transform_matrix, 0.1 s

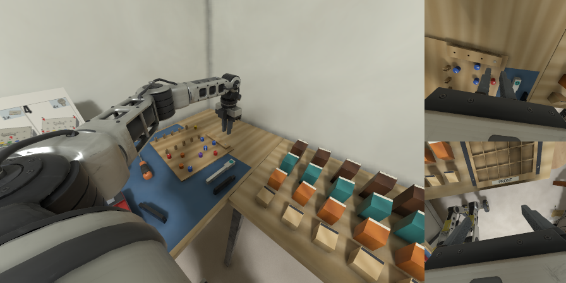R 294 -407 248, 0 0 -100, 0 -100 0, 110. L 573 361 106, -1 0 -100, -16 -99 0, 20. Base. Head 40 37. Camera 106 56 461, 61 51 -61, 64 -77 0
right matrix: 1.000 0.000 0.001 0.294 0.000 -1.000 -0.001 -0.407 0.001 0.001 -1.000 0.248; gripper: 0.110
left matrix: 0.988 -0.156 -0.009 0.573 -0.156 -0.988 -0.003 0.361 -0.009 0.005 -1.000 0.106; gripper: 0.020
base: 0.000 0.000 0.000
head: 0.699 0.650

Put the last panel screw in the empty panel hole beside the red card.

right matrix: 1.000 0.000 0.000 0.294 0.000 -1.000 0.000 -0.407 0.000 0.000 -1.000 0.247
left matrix: 0.988 -0.156 -0.002 0.574 -0.156 -0.988 0.000 0.361 -0.002 0.000 -1.000 0.073
